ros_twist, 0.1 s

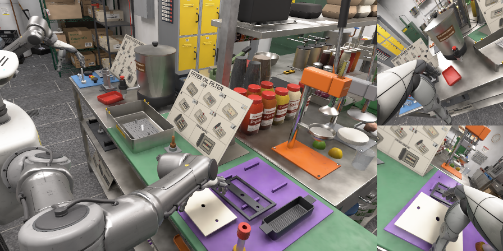R 447 -457 58, 6 9 -99, 98 -18 4, 104, tips 7 -23 126, 25 126 126, 7 127 127, -11 127 123. L 464 489 233, 0 0 -100, -100 0 0, 104, tips 9 10 133, 25 -112 135, 7 -113 135, -11 -113 131. Base. Camera -10 -840 676, 61 60 -51, 72 -69 4

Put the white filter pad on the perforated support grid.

right_twist: {linear: {x: 0.000, y: 0.000, z: 0.000}, angular: {x: 0.00, y: 0.00, z: 0.00}}
right_gripper: {position: 0.104}
right_thumb: {thumb_x: 0.000, thumb_y: 0.000, thumb_z: 0.000}
right_index: {index_x: 0.000, index_y: 0.000, index_z: 0.000}
right_middle: {middle_x: 0.000, middle_y: 0.000, middle_z: 0.000}
right_ring: {ring_x: 0.000, ring_y: 0.000, ring_z: 0.000}
left_twist: {linear: {x: 0.000, y: 0.000, z: 0.000}, angular: {x: 0.00, y: 0.00, z: 0.00}}
left_gripper: {position: 0.104}
left_thumb: {thumb_x: 0.000, thumb_y: 0.000, thumb_z: 0.000}
left_index: {index_x: 0.000, index_y: 0.000, index_z: 0.000}
left_middle: {middle_x: 0.000, middle_y: 0.000, middle_z: 0.000}
left_ring: {ring_x: 0.000, ring_y: 0.000, ring_z: 0.000}
cmd_vel: {linear: {x: 0.000, y: 0.000}, angular: {z: 0.00}}
